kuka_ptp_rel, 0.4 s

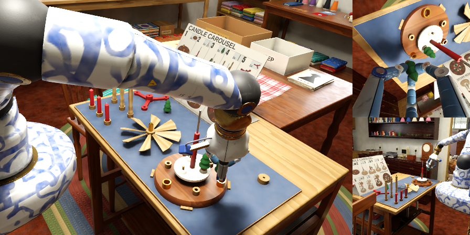R joints -94 -53 -112 98 -32 53 -60, 492 -247 153, 28 28 -92, 62 68 40, 17, tips 0 -17 146, 14 9 145, -14 9 145. Torso joints 518. Base. Camera 82 -640 606, 48 70 -52, 85 -52 9

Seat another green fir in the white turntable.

PTP_REL {A1 5.33, A2 18.45, A3 2.17, A4 22.85, A5 5.68, A6 -20.53, A7 24.82}
GRIP(2.7)
